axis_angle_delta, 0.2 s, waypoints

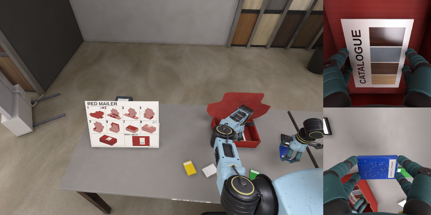R 350 -186 141, 0 0 -100, -94 34 0, 68, tips 19 -41 131, 19 43 131, -19 44 131, -19 -41 131. L 543 2 19, 0 0 -100, -100 7 0, 100, tips 19 58 132, 19 -58 132, -19 -58 132, -19 58 133. Base. Camera -66 457 986, 66 0 -75, -1 -100 -1

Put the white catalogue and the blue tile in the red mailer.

right position: 0.0 0.0 0.0; rotation: -0.94 0.33 0.04 0.1; gripper: 5.3; thumb: 0.0 2.4 -0.3; index: 0.0 -3.8 -0.8; middle: 0.0 -3.9 -0.9; ring: 0.0 3.6 -0.9
left position: 0.0 0.1 -0.1; rotation: 0.34 0.94 -0.01 0.2; gripper: 8.5; thumb: 0.0 -1.6 0.3; index: 0.0 2.4 0.3; middle: 0.0 2.3 0.3; ring: 0.0 -2.4 0.3
base: 0.0 0.0 0.0
